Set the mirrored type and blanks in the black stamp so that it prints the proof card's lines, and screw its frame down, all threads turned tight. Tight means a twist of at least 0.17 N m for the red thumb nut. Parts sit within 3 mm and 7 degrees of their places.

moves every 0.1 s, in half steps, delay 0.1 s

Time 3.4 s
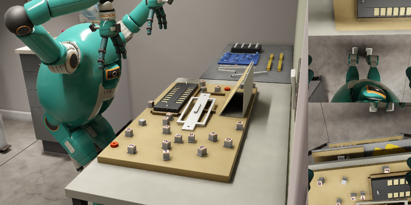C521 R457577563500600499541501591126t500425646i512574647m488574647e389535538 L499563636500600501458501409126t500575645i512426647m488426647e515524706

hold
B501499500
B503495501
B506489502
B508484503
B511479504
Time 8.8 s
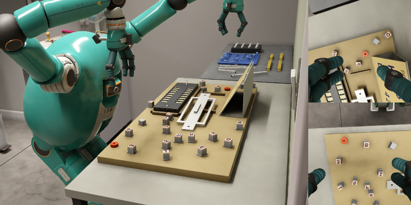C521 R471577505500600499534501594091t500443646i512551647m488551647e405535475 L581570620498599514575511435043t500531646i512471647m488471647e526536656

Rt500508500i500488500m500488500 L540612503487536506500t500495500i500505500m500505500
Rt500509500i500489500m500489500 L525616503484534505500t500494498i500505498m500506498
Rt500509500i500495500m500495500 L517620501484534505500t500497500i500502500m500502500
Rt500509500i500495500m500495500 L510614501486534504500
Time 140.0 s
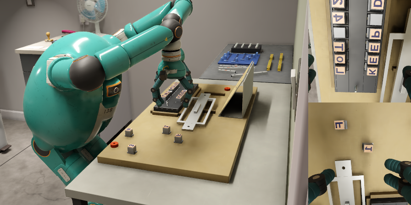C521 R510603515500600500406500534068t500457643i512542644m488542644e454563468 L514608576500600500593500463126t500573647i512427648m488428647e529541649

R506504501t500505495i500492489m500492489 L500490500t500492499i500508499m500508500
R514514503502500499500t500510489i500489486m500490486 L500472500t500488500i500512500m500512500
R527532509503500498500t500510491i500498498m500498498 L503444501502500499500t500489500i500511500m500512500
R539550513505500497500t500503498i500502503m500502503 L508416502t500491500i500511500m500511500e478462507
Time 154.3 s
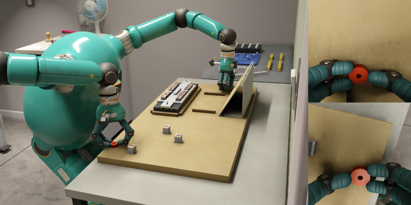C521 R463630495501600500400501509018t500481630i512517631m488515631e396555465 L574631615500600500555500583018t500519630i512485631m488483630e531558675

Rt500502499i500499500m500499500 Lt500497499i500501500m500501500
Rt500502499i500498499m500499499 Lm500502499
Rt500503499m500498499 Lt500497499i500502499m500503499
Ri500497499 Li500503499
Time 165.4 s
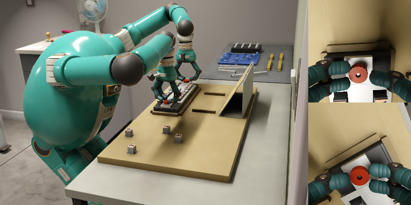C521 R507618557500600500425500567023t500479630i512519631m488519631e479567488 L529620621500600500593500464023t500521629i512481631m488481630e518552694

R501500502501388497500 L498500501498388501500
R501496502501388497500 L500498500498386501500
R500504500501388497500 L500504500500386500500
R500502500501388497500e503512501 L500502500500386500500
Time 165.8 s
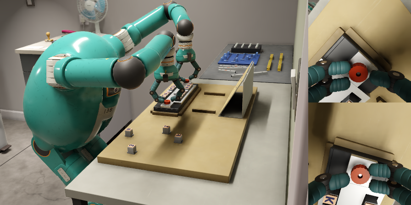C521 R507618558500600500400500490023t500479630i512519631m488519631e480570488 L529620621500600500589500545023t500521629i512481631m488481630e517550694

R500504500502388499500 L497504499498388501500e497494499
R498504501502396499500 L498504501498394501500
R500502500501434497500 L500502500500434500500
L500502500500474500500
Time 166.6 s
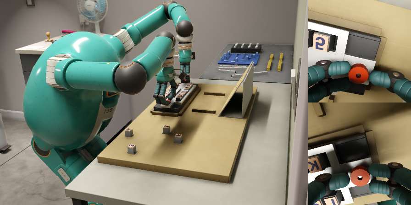C521 R507619558500600500447500415023t500479630i512519631m488519631e480573488 L529621621500600500518500598023t500521629i512481631m488481630e517549694

Rm500495500 L499500498500504500500t500494500m500505500
R498502501500504500500t500506500i500495500m500495500 L500500500500504500500i500505500
R497500499498512501500t500500499i500499499m500500499 L500500500500510500500t500501500
R499500498498544501500t500502497i500497498m500498498 L500500500500546500500t500498498i500503498m500502499
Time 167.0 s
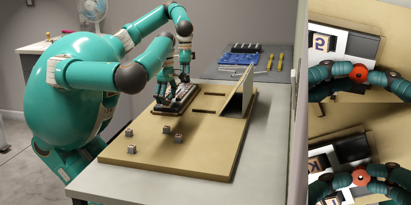C521 R507619558500600500444500417017t500483631i512516632m488516631e481574488 L529621621500600500521500598017t500518630i512484632m488484631e517549694

R499502498499582503500t500506495i500495496m500495497 L500500500500584500500t500496497i500505497m500504498
R500500500499604503500t500508495i500494496m500494497e496486498 L500502500502604499500t500494497e500500500
R500500500498610501500i500494497m500495498 L501500502502610499500i500505497m500505497
R499500498498612501500 L501500502502614499500t500494498i500506498m500505498
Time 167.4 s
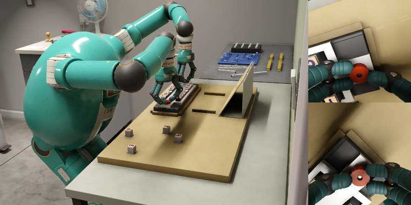C521 R507619558500600500407500463016t500482629i512516630m488516630e480572488 L529621621500600500573500568016t500518629i512484631m488485631e518550694

R499500498499612503500t500508497e494486494 L501500502502614499500t500494497i500507497
R499500498499612503500 L501500502502612499500t500493497m500506497
R497500499498612501500 L503502501502614499500i500508496m500507496e502502499
R497500499498612501500 L503502501502614499500
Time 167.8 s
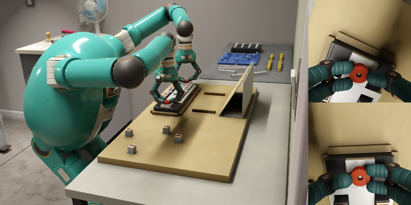C521 R507619558500600500410500543016t500483629i512516631m488516630e480569488 L529621621500600500600500492016t500517629i512484631m488484631e518552694

R497500499499612503500 L503500501502612499500
R497500499499612503500e496480500 L503500501500612500500
R498500501499612503500 L503502501500612500500
R498500501499612503500 L503502501501614497500e500500500
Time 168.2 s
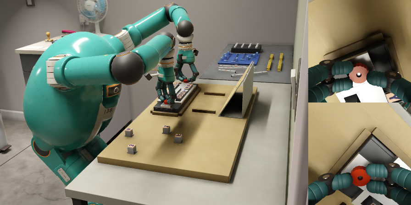C521 R507619557500600500470500595016t500483629i512516631m488516630e479566488 L529621621499600500561500421016t500517629i512484631m488484631e519552694

R498500501499612503500 L503500501501614497500
R498500501499612503500 L502500499502614499500
R498500501499612503500e497484499 L502500499500614500500
R498500501499612503500 L502502499500614500500
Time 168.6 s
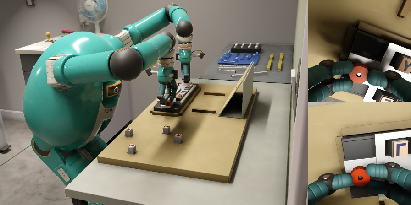C521 R507619557500600500558500581016t500483629i512516631m488516630e478562488 L529621621500600500472500404016t500517629i512484631m488484631e519553694

R498500501498612501500 L502502499500612500500
R499500503498612501500e497480502 L502500499502612499500e502502499
R499500503499612503500 L502500499502614499500
R499500503501612502500 L502500499500614500500
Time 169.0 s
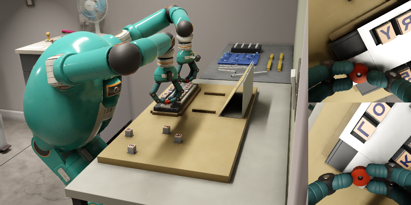C521 R506619558500600500597500523016t500483630i512516631m488516630e478559488 L529621621500600500416500446016t500517629i512484631m488484631e519554694

R501502502499612503500i500492496m500493497e495480503 L502500499500614500500e500502500
R501502502499612503500 L502500499499612498500
R500500500499612503500 L502500499499612498500
R500500500498612501500 L502500499502614499500
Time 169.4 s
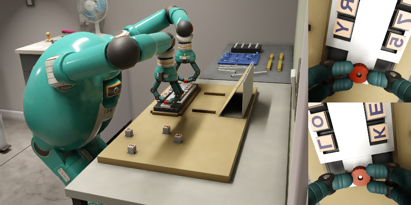C521 R506619558500600500583500444016t500483630i512516631m488516630e477555489 L529621621500600500403500526016t500517629i512484631m488484631e519555695

R500502500498612501500e496478505 L500500500502614499500e502504499
R500502500499612503500 L500500500502612499500
R500502500499604503500 L500500500500606500500
R500502500501566502500 L500500500500568500500e498498501
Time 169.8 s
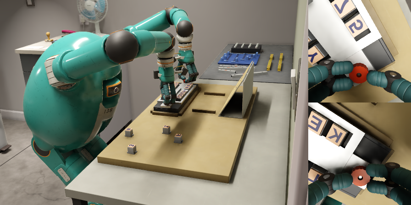C521 R507619558500600500516500401016t500483630i512516631m488516630e476551490 L529621621500600500454500589016t500517629i512484631m488484631e520556695

R500500500500526500500 Lt500496498i500506496m500505497
hold
L500500500500500500500
Li500506497
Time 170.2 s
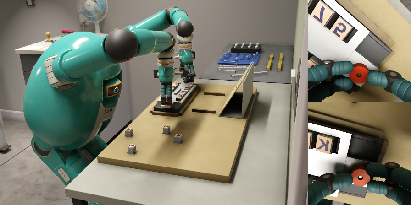C521 R507619558500600500496500400016t500483630i512516631m488516631e476550490 L529621621500600500473500596016t500518629i512484631m488484631e519556695

Rt500505497i500494497m500495498 Lt500497499i500505498m500504498
R499502498500498500500t500502499i500498499m500498499 L499500498500498500500t500499499i500502499m500501499
R499502498500490500500t500499500i500501500m500501500 L499500498500490500500t500501500i500499500m500499500
R500500500500454500500t500498500i500502500m500503500 L499498498500454500500t500502500i500497500m500497500
R500498500502414499500t500497500i500503500e502512496 L499496498500414500500t500502500m500497500
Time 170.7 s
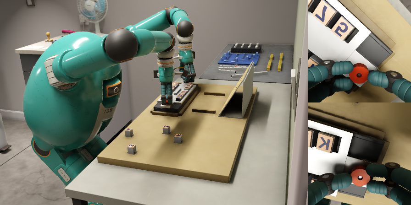C521 R507620558500600500503500400017t500482630i512516631m488516630e476550490 L529621621500600500466500594018t500519629i512484631m488484631e520556695

R500496500501394497500t500498500 L499496498498394501500t500502500
R499496498501390497500 L499498498498388501500t500501500i500498500
R498498501501388497500i500501500e502516496 L500498500500388500500m500499500e498492501
R500498500502388499500 L500500500500386500500
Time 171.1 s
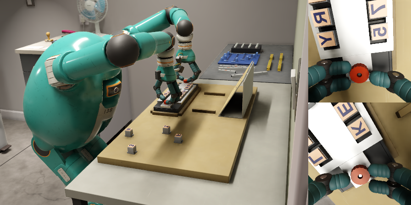C521 R506619558500600500578500438022t500480630i512519631m488519631e476554489 L529620621500600500406500534022t500521629i512481631m488481631e519555695

R500500500502388499500 L502498499498386501500
R500500500501388497500e502516496 L502500499498388501500e497490499
R500500500501388497500 L502500499500388500500
R500500500501390497500 L500500500500388500500
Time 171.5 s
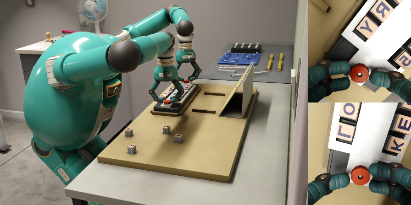C521 R506619558500600500600500505023t500479630i512519631m488519631e477557488 L529620621500600500407500463023t500521629i512480631m488481631e519554694

R500502500502390499500e503516498 L500502500498388501500
R500500500502388499500 L500500500498388501500
R500500500501388497500 L500498500500386500500
R500500500501388497500 L503500501500386500500e498490497
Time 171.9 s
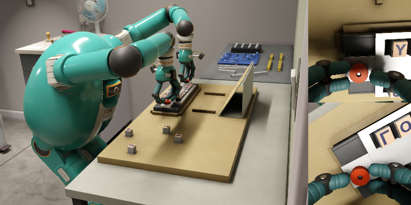C521 R506619558500600500564500577023t500479630i512519631m488519631e478561488 L529620621500600500465500406023t500521629i512480631m488481631e519554694

R500500500501388497500 L503500501500388500500
R502500499501388497500e503510501 L500500500498388501500
R502502499499388498500 L498500501498388501500
R500500500501388497500 L501500502500386500500
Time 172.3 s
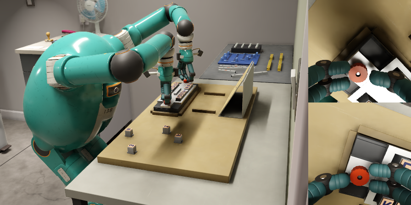C521 R507619557500600500477500597023t500479630i512519631m488519631e479565488 L529620621500600500554500416023t500521629i512480631m488481631e518552694

R500500500502388499500 L501500502500386500500e497490499
R500500500502388499500 L500500500498388501500
R501500502501388497500e504510502 L500500500498388501500
R500500500501388497500 L499502503498388501500
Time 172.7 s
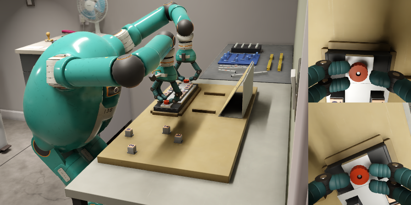C521 R507619558500600500419500558023t500479630i512519631m488519631e479568488 L529620621500600500596500473023t500521629i512480631m488481631e518551694

R500500500501388497500 L498500501500386500500e497492499
R500500500501388497500 L500498500500386500500
R500502500501388497500 L500500500498388501500
R500504500501388497500e502512499 L498504501498388501500
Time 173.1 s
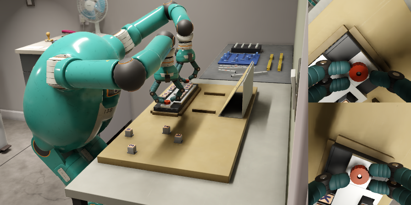C521 R507619558500600500405500470023t500479630i512519631m488519631e480572488 L529620621500600500579500562023t500521629i512480631m488481631e517550694

R501504502501388497500 L498506501498386501500e498492497
R500502500501396497500 L500504500500394500500
R500502500500434500500 L501500497500434500500
R498504501500474500500 L499502498500474500500
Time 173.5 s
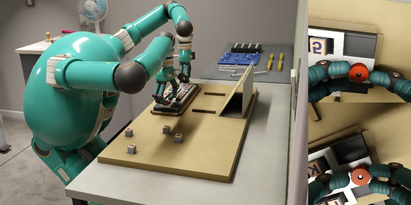C521 R507619558501600500443500418023t500479630i512519631m488519631e480573488 L529621621501600500523500597023t500521629i512480631m488481631e517549694

R501500502500496500500 L500500500
R500500500
Rt500505500i500495500m500496500 Lt500495500i500505499m500504500
Rt500506500m500495500 L500500500498502501500i500506499m500505500
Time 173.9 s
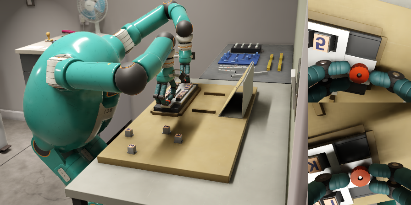C521 R507620558500600500447500415022t500479630i512519631m488519631e481574488 L529621621501600500518500598023t500521629i512480631m488481631e517549694

R500498500500502500500t500502500i500495500m500495500 L499502503500504500500t500495500m500505500
R499498498500504500500t500500499i500499499m500499500 L498502501500504500500t500501500i500505500m500505500
R499500498500512500500t500502498i500497498m500498499 L498502501501510502500t500499499i500502499m500502499
R500500500500546500500t500506496i500495497m500496497 L499502503501546502500t500496497i500504497m500504497
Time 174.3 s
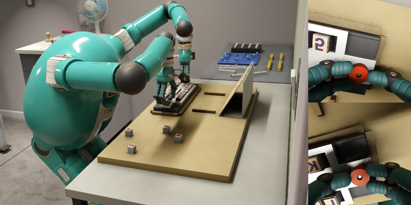C521 R507619558500600500445500416018t500481630i512515631m488516631e481574488 L529621621501600500521500598017t500519630i512485631m488485631e517549694

R500500500498582501500t500509495i500495497m500495497 L499502503502584499500t500492495i500506496m500505496
R500500500499602503500 L501502502502606499500e500500500
R500500500499610503500i500494497m500494497e496482498 L501500502502612499500t500493497i500507497m500507497
R499500498499612503500i500493497 L501500502502614499500
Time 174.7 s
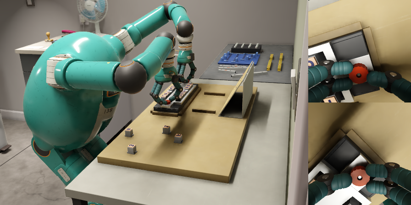C521 R507620558500600500404500472016t500482629i512515631m488515631e480572488 L529621621500600500580500560016t500517629i512484631m488484631e517550694

R499500498498612501500 L501500502502614499500
R499500498498612501500 L501502502502614499500
R499500498499612503500e495486496 L501502502502614499500
R499500498499612503500 L501502502502614499500e500500500
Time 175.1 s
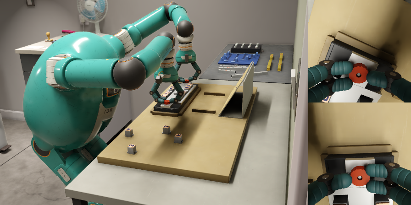C521 R507620558501600500409501542016t500482629i512515631m488515631e480570488 L529621621500600499600500492016t500517629i512484631m488484631e518551694

R497500499499612503500 L501502502502614499500
R497500499499612503500 L501502502502614499500
R497500499499612503500 L501502502502614499500
R497500499499612503500e496480500 L501502502502614499500
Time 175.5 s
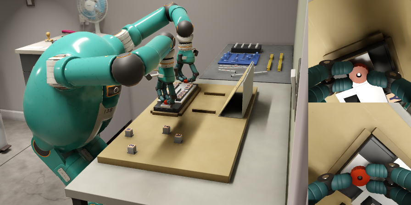C521 R507620558500600500470500595016t500482629i512515631m488515631e479567488 L529621621500600500561500421016t500517629i512484631m488484631e518552694

R497500499499612503500 L501502502502614499500e500500500
R497498499499612503500 L501502502502614499500
R497500499499612503500 L503502501502614499500
R498500501499612503500 L501502502500616500500
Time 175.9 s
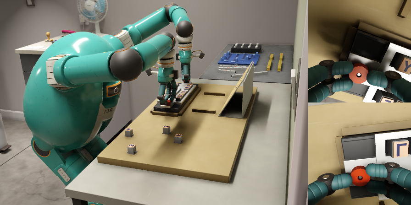C521 R507620557500600500550500587016t500482629i512516631m488516631e478563488 L529621621500600500483500402016t500517629i512484631m488484631e519553694

R498500501499612503500e498480504 L503502501500614500500e499502503
R498500501498612504500 L500502500500614500500
R498500501499612503500 L500502500502614499500
R498500501499612503500 L500502500502614499500
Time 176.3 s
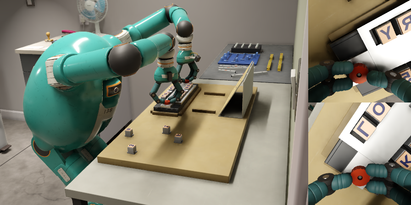C521 R507620557500600500599500513016t500482629i512516631m488516631e477559488 L529621621500600500410500456016t500517629i512484631m488484631e519554694

R498500501498612501500e496480505 L500502500502614499500e501502502
R498500501498612501500t500507497m500493496 L500502500500614500500
R500500500499612503500 L500502500500614500500
R500500500499610503500e496480505 L500502500500612500500
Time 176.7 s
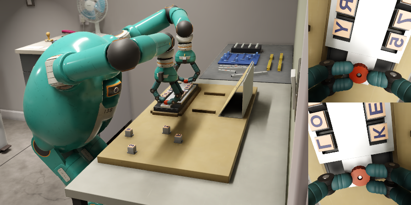C521 R507620558501600500583499444016t500482629i512516631m488516631e477556489 L529621621500600500404500527016t500517629i512484631m488484631e519555695

R500500500499612503500 L500502500502614499500i500508496e502502499
R500500500499612503500 L500502500502614499500
R500500500499604503500 L498502501502606499500
R500500500498566501500 L498502501500566500500
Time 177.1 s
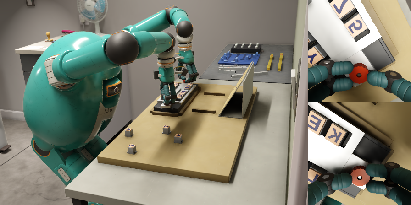C521 R507620558500600500516500401016t500482629i512515631m488515631e476552490 L529621621500600500455500589016t500517629i512484631m488484631e519556695

R500500500500526500500 L498502501500526500500
hold
hold
R500500500500498500500t500505498i500494497m500495497 L498502501500498500500t500495498i500506497m500506497
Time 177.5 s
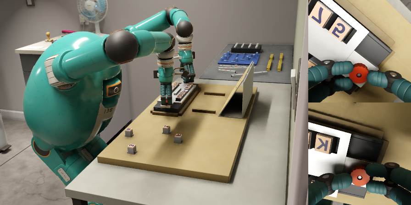C521 R507620558500600500496500400016t500482629i512515631m488515631e476551490 L529621621500600500474500597016t500517629i512484631m488484631e519557695

R500500500500490500500t500502499i500498499m500498499 L498500501500488500500t500498499i500502499m500502499
R500498500500454500500t500499500i500501500m500501500 L498500501501452502500t500501500i500499500m500499500e499492498
R500496500501414497500t500498500i500502500m500503500 L500498500499412503500t500502500i500498500m500498500
R498496501501394497500t500497500i500503500m500504500e502512496 L499496498498392501500t500503500i500497500m500498500
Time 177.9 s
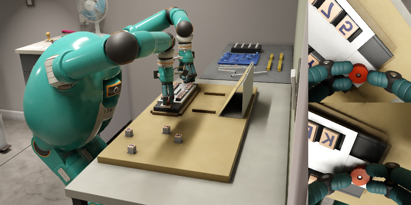C521 R507619558500600500519500402017t500481630i512516631m488516631e476552490 L529621621500600500452500588018t500518629i512483631m488483631e519556695

R497498499501390497500m500503500 L499496498499388498500m500498500
R500498500502388499500t500499500i500502500 L500498500500388500500t500501500m500498500
R502500499502388499500e505518497 L502498499498388501500e498492497
R500500500501388497500 L502500499498386501500
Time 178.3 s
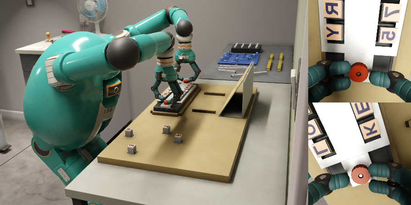C521 R506619558500600500584500446023t500479630i512519631m488519631e477556489 L529621621500600500403500525022t500520629i512481631m488481631e519556695

R500500500501388497500 L500500500500386500500
R500500500501388497500 L500500500500388500500e499494498
R500500500501388497500e502514496 L502500499498388501500
R499500498499388498500 L502500499498386501500
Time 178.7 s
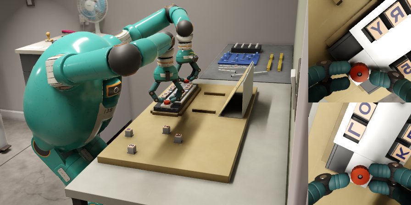C521 R506619558500600500597499525023t500479630i512519631m488519631e477560488 L529621621500600500416500445023t500520629i512481631m488481631e519554694

R500500500499388498500 L502500499498386501500
R500502500502388499500e503518498 L500502500500388500500
R500500500502388499500 L500500500500388500500
R502500499501388497500 L500498500498388501500e496492500
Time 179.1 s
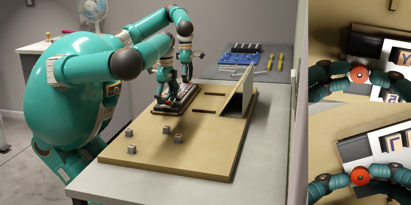C521 R506619557500600500538500593023t500479630i512519631m488519631e478564488 L529621621500600500494500400023t500520629i512481631m488481631e519553694

R502500499501388497500 L501498502498386501500
R500500500502390499500e503512501 L501500502500386500500
R500500500502388499500 L501502502500386500500
R501500502501388497500 L500500500500388500500
